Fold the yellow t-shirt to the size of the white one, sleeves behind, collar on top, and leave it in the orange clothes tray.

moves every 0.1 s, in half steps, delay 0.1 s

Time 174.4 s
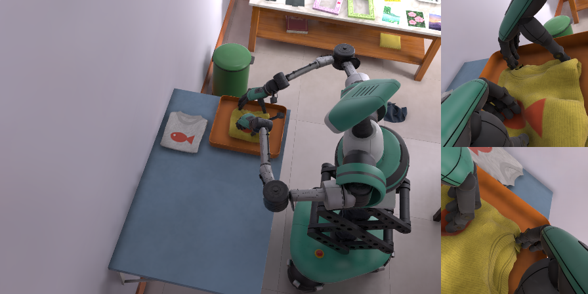C554 R551915607499600494402500519096t515488623i521606624m504606626r488607622l472604602e651863646 L547911575502600508547507412031t515476625i521430626m504430626r488430621l472428609e563866464

R500504500 L500506500
R500504500i500498500 L502506501
R501506498i500497501 L502504501
R501506498i500496501 L502506501
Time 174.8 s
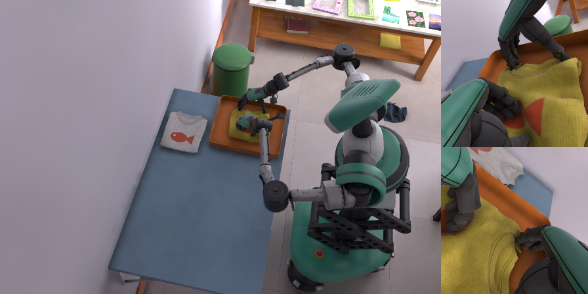C554 R550916607499600494402500519096t515488623i521605624m504606626r488607622l472604602e651863646 L547912575502600508547507412031t515476625i521430626m504430626r488430621l472428609e563866464

R501506498i500495502 L500506500
Ri500493502 L500506500
R500504500i499492502 L500504500
Ri499492502 L500506500
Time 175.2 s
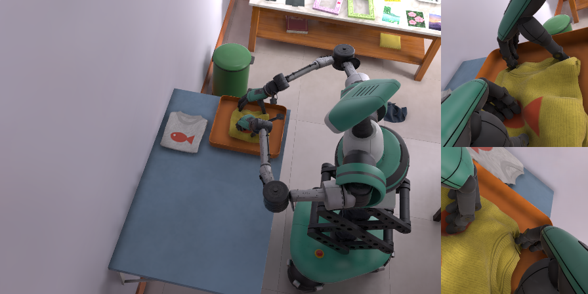C554 R550916607498600494402499519096t515487623i521603625m504606626r488607622l472604602e651863646 L547914575502600508547507412031t515476625i521430626m504430626r488430621l472428609e563867464

Ri500492502 L500506500
R503506499i500492502 L502506501
Rt501501501i500492502
hold
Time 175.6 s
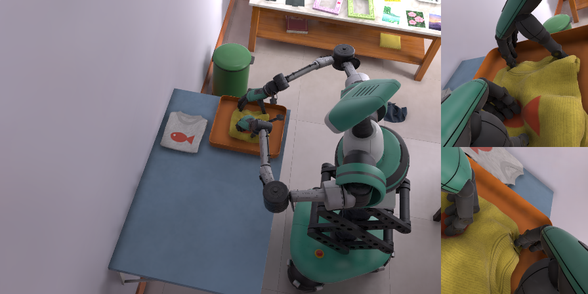C554 R550917607498600494402499519096t515487623i521600626m504606626r488607622l472604602e651864646 L547915575502600509547507412030t515476624i521431626m504430626r488430621l472428609e563868464

Rt501502501i500492502
Lm500501499
hold
hold
Rt501502501i500493501 Li501501499
Lr499501500
Ri500494501
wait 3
Li499500501r501500500
Ri500493502
hold
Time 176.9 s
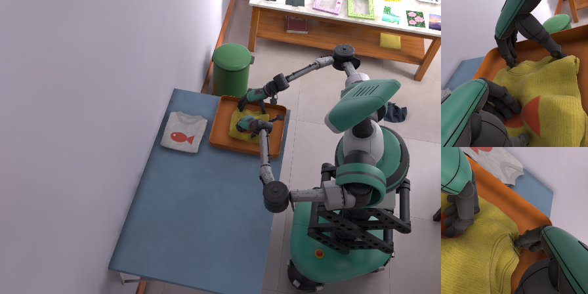C554 R550917607498600494402499519096t515488623i521599626m504606626r488607622l472604602e651864646 L547915575502600508547507412030t515476624i521431625m504431625r487431621l472428609e563868464

hold
Ri500494501 Li500499500
hold
Ri501496501 Lr500499500
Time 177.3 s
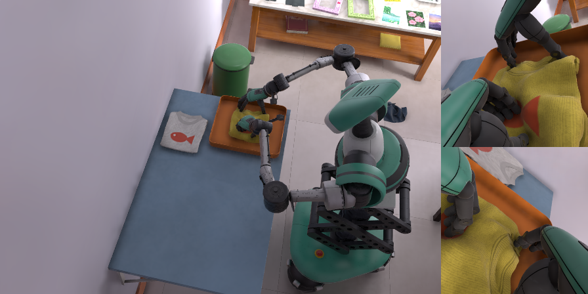C554 R550916607498600494402499519096t515488623i521599626m504606626r488607622l472604602e651864646 L547915575502600508547507412030t515476624i521431626m504431625r488431621l472428609e563868464

Rt500501501i501496501
hold
Ri500496501
hold
Ri500497500
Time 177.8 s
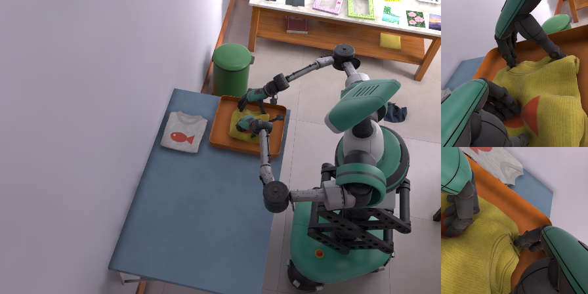C554 R550916607498600494402499519096t515488623i521599626m504606626r488607622l472604602e651864646 L547915575502600508547507412030t515476624i521431626m504431625r488430621l472428609e563868464

Ri500498500
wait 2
Ri500497501
Rt500499500i500496501
Lt501501500i501500500
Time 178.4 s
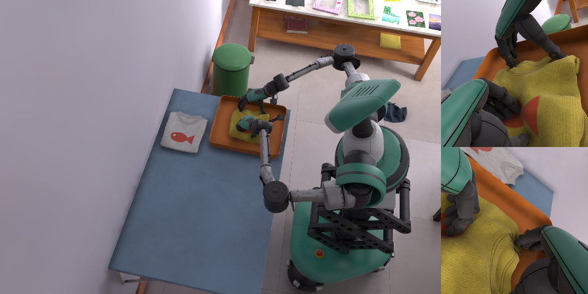C554 R550917607498600494402499519096t515489623i521600626m504606626r488607622l472604602e651864646 L547915575502600508547507412030t515476624i521431626m504431625r488430621l472428609e563868464

Rt500499499i501495501
Li501500500
Li500500499
Rt502500500i500495502
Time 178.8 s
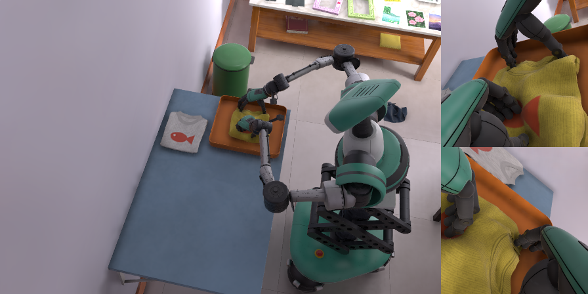C554 R550917607498600494402499519096t515487622i521600626m504606626r488607622l472604602e651864646 L547915575502600508547507412030t515476624i522431625m504431625r488430621l472428609e563868464

Ri500494501
Rt503500500i500494501 Li500499500
Ri500495501
Ri500495501 Lt500497499r500504500l500505500
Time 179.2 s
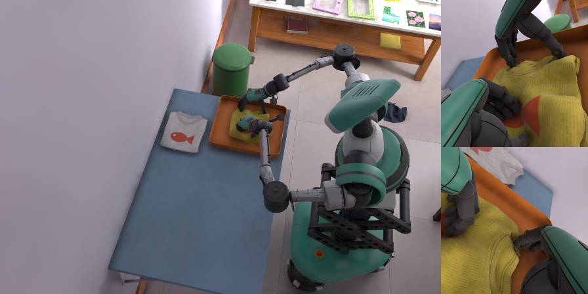C554 R550917607498600494402499519096t517487622i521599626m504606626r488607622l472604602e651864646 L547915575502600508547507412030t515476624i521431625m504431625r488430621l472428609e563868464

Lt500492499i499502500m500501500r500505500
Rt503501501 Lt501489498i499504500m500502500
Lt501490498
Lt500495499i500503500m500502500r500502500l500502500
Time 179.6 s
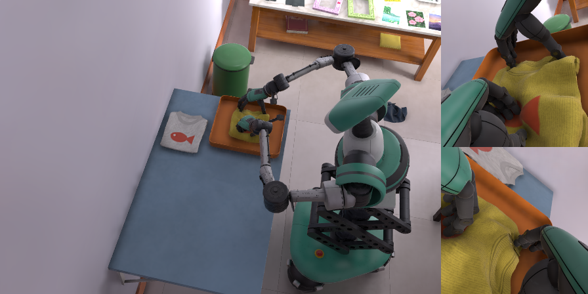C554 R550917607498600494402499519096t519487622i521599626m504606626r488607622l472604602e651864646 L547915575502600508547507412020t516468623i521433625m504433625r488434621l472433609e563868464

Ri500494501 Lt499500500m500502500r500503500l500503500
Rt500501500 Lt499503501i501500500
Rt499501500 Lr500502500l501502500
Ri500493502 Lt500503501r500502500
Ll500501500
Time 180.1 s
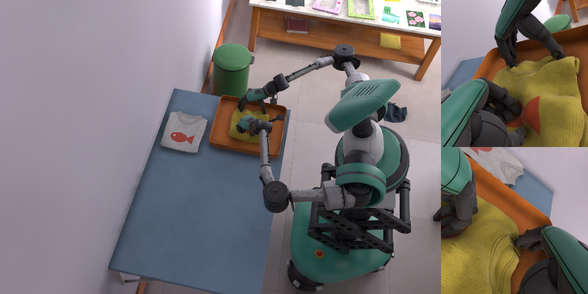C554 R550917607498600494402499519096t519487623i521599626m504606626r488607622l472604602e651864646 L547915575502600509547507412018t515467623i521434625m504435625r488437621l472436609e563868464

Ri500492502 Lt500502501
Ri500493501 Lt500502501
L499504502i500499500
Ri500494501 Ll500501500
L500506500r500501500
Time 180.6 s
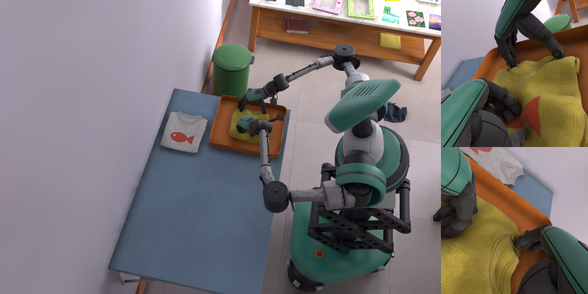C554 R550916607498600494402499519096t518487622i521598626m504606626r488607622l472604602e651864646 L547915575502600509547507412020t515469624i521434625m504435625r488438621l472436609e563868464

Rt500502500
Ri500494501
Rt500502500 L499504497
Rt501502500 L498504495
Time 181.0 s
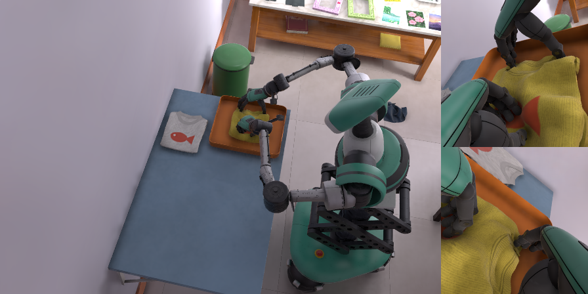C554 R550917607498600494402499519096t518489622i521599626m504606626r488607622l472604602e651864646 L547915576502600509547507412020t515469624i521434625m504435625r488439622l472437609e563868464

Rt501503501 L499506493
Rt500503501 L498506490
Rt500503501i500493502 L497504488
Rt500502500 L497506488
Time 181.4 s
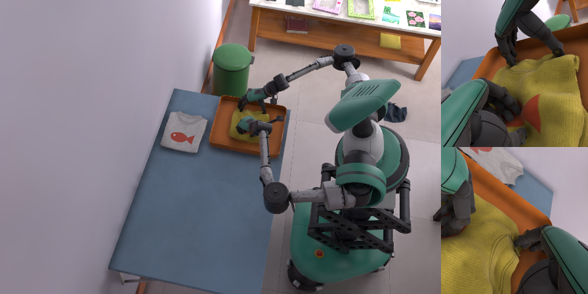C554 R550917607498600494402499519096t519490623i521599626m504606626r488607622l472604602e651864646 L547915574502600509547507412019t516468624i521433625m504435625r488439622l472437609e563868463

L498506490
L498506490
Rt500502501i500494501 L497506488
Rt499502501i500495501 L497506488
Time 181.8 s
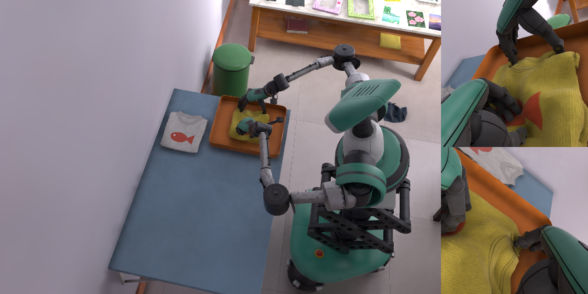C554 R550916607497600494402499519096t519491623i521598627m504606626r488607622l472604602e651864646 L547915573502600509547507412019t516467624i521433625m504434625r488439622l472437609e563868462

Ri500496501 L497506488
Rt499501500i500497501 L496506490
Ri500497500 L496508490
Ri500498500 L497508488
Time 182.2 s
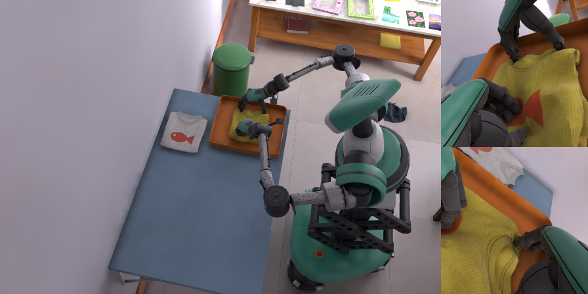C554 R550916607498600494402499519096t518491623i521599626m504606626r488607622l472604602e651864646 L546915571502600509547507412019t516467624i521433625m504434625r488439621l472437609e563868460

Rt499500500i500500499
Rt498500500i500502499
Rt498501500i500504499
Ri500505498
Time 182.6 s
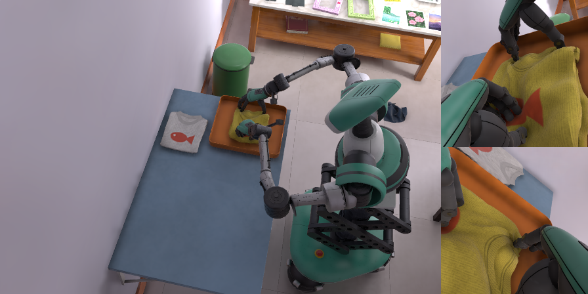C554 R550916607497600494402499519096t517491623i521598627m504606626r488607622l472604602e651864646 L546916570502600509547507412019t517467624i521433625m504434625r488439621l472437609e564869459

Ri501506498
Ri501507498
Ri501508497
Ri501508497
Ri501507498
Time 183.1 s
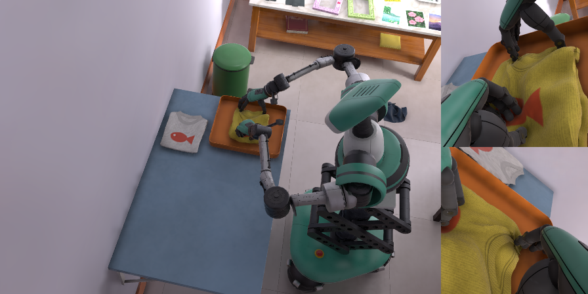C554 R551917607498600494402499519096t517492623i521602625m504606626r488607622l472604602e651864646 L546916570502600509547507412019t517467624i521433625m504434625r488439621l472437609e564869459

Rt498500500i501507497
Ri501506498
hold
Ri500502499
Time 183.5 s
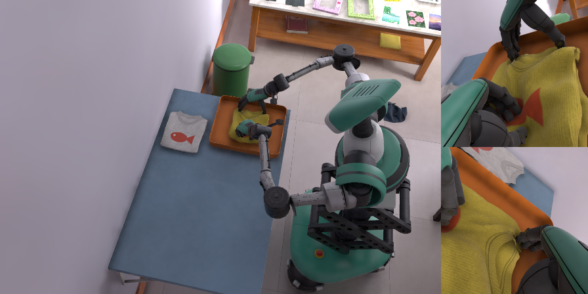C554 R551917607498600494402500519096t517492623i521608623m504606626r488607622l472604602e651864646 L546916570502600509547507412019t517467624i521433625m504434625r488439621l472437609e564869459

Ri500500499
hold
Ri500498501
Ri499496502
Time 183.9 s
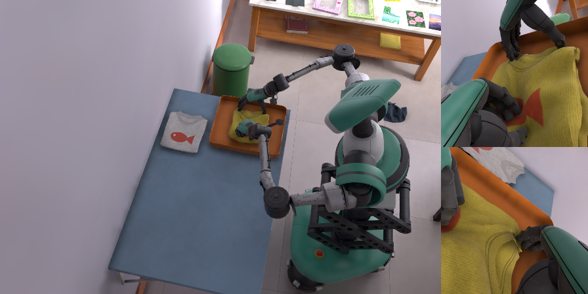C554 R551917607499600494402500519096t517492623i522609622m504606626r488607622l472604602e651864646 L546916570502600509547507412019t517467624i521433625m504434625r488439621l472437609e564869459

Ri499493503
Rt498500500i499492503
Ri500491503
Rt498501500i500492502
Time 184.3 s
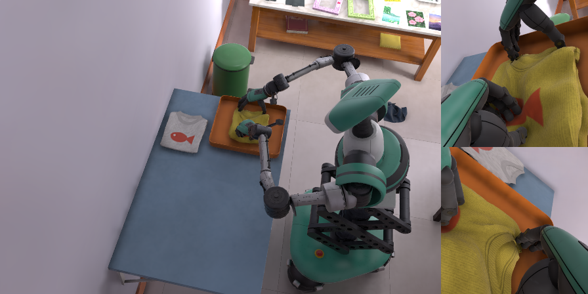C554 R550917607499600494402500519096t516491623i521606624m504606626r488607622l472604602e651864646 L546916570502600509547507412019t517467624i521433625m504434625r488439621l472437609e564869459

Ri500493502
Rt498501500i500494501
hold
Rt498501500i500495501
Ri500495501
hold
Ri501494502
Ri501494502
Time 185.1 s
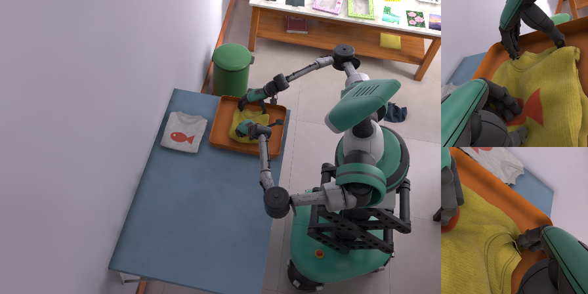C554 R550917607498600494402499519096t515492623i520600625m504606626r488607622l472604602e651864646 L546916570502600509547507412019t517467624i521433625m504434625r488439621l472437609e564869459

Ri501493502
hold
Rt500501501
Ri500495501
Rt500501500i500496500
Rt500500499i500497500
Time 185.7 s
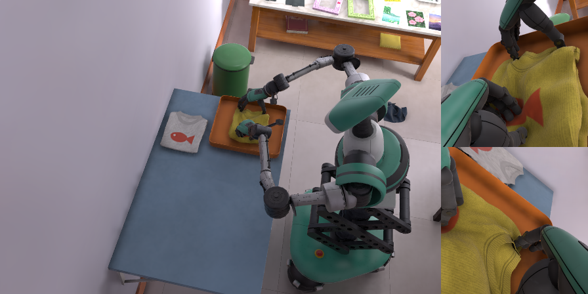C554 R550917607498600494402499519096t515492623i521598626m504606626r488607622l472604602e651864646 L546916570502600509547507412019t517467624i521433625m504434625r488439621l472437609e564868459

Ri500498500
Rt501501501i500497501
hold
Rt501501501i500496501
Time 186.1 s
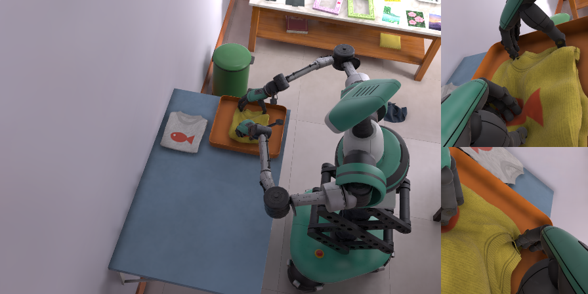C554 R550917607498600494402499519096t515492623i521599626m504606626r488607622l472604602e651864646 L546916570502600509547507412019t517467624i521433625m504434625r488439621l472437609e564869459

R500504500i500496501
Rt501500499
Ri500496501
hold
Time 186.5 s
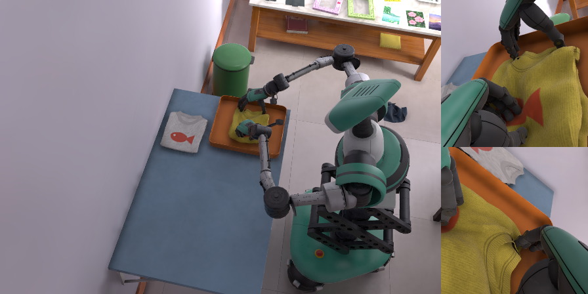C554 R550917607498600494402499519096t516492623i521598626m504606626r488607622l472604602e651864646 L546916570502600509547507412019t517467624i521433625m504434625r488439621l472437609e564869459

Rt500501501
Rt500501501
hold
Ri500497501
Rt501500499i500497500
Ri500498500
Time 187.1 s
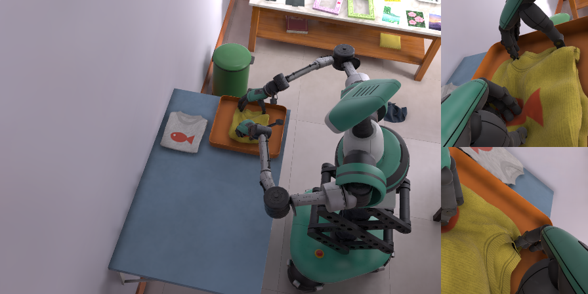C554 R550917607498600494402499519095t516492623i521598626m504606626r488607622l472604602e651864646 L546916570502600509547507412019t517467624i521433625m504434625r488439621l472437609e564868459

Rt501500500
Rt501501501
hold
Ri500497501
hold
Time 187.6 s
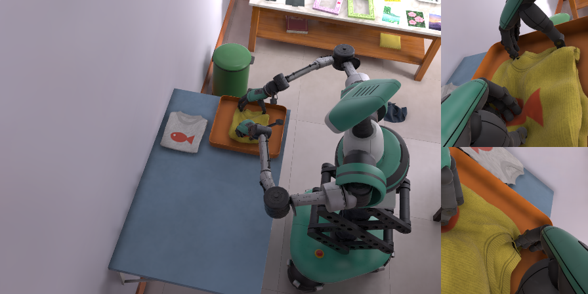C554 R550917607498600494402499519096t516492623i521599626m504606626r488607622l472604602e651864646 L546916570502600509547507412019t517467624i521433625m504434625r488439621l472437609e564868459

Rt501500500i500496501
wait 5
Ri499497501
hold
Ri499498500
hold
R500500500500500500500i500499500
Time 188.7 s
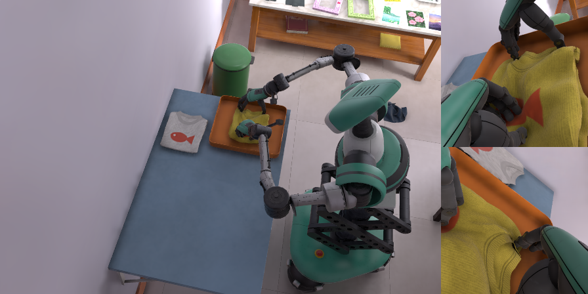C554 R550917607498600494402499518095t516492623i520598626m504606626r488607622l472604602e651864646 L546916570502600509547507412019t517467624i521433625m504434625r488439621l472437609e564868459

R500490500501500498500i500499500
R501480498502500496500
R501474498502500496500t500498500
R501474498t499496500i501506499
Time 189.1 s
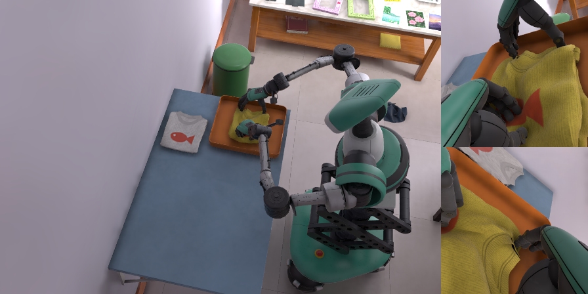C554 R551915607499600495402500518095t517492623i520598626m504606626r488607622l472604602e651863646 L546916570502600509547507412019t517467624i521433625m504434625r488439621l472437609e564869459

R500478496501500498500i501508499
R500484496
R499488487498496499500i500502499
R499492478497490501500
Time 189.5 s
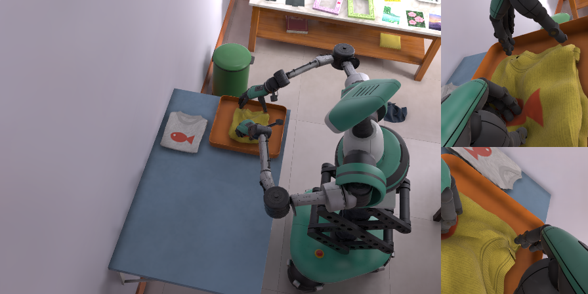C554 R551910606500600495402501519096t516488623i521604625m504606626r488607622l472604602e650863646 L546916570502600509547507412019t517467624i521433625m504434625r488439621l472437609e564868459

R496494468497486501500
R496496464497484501500
R494498463497486501500
R495498465497486501500
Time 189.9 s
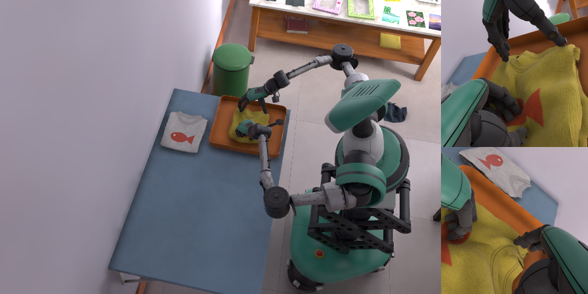C554 R550909601500600494401501511096t516488623i521602626m504606626r488607622l472604602e648863646 L546916570502600509547507412019t517467624i521433625m504434625r488439621l472437609e564868459

R497500477
R497504486499496502500
hold
hold
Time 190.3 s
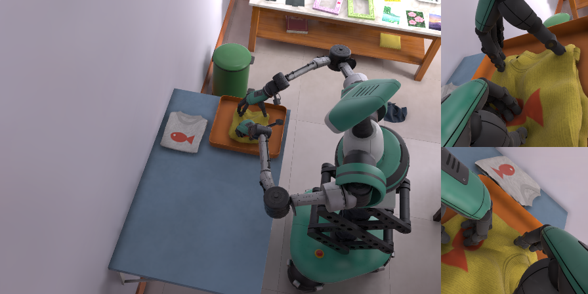C554 R549909595500600492400500503096t516488623i521601626m504606626r488607622l472604602e646864645 L546916570502600509547507412019t517467624i521433625m504434625r488439621l472437609e564868459

hold
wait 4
R497508497
R496514494497500501500
R498524495
